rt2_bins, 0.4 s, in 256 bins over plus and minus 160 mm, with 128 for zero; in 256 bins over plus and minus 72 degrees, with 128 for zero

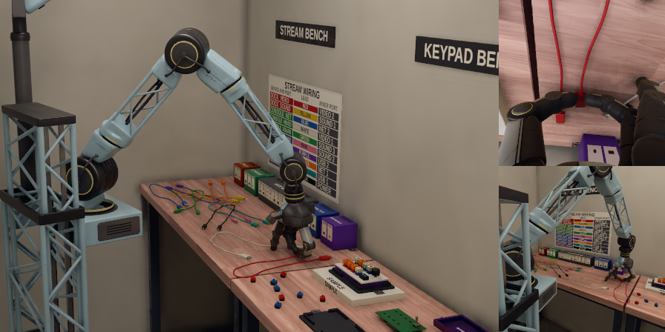R 552 -411 16, 11 0 -99, 13 99 2, 11, tips 0 -20 158, 30 102 173, 0 15 160, -30 95 176. Base. Camera -902 -2157 818, 57 79 -23, 81 -59 1

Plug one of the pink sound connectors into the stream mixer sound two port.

0 128 128 128 128 128 128 230 128 122 130 128 128 128 128 134 131 128 128 128 128 128 128
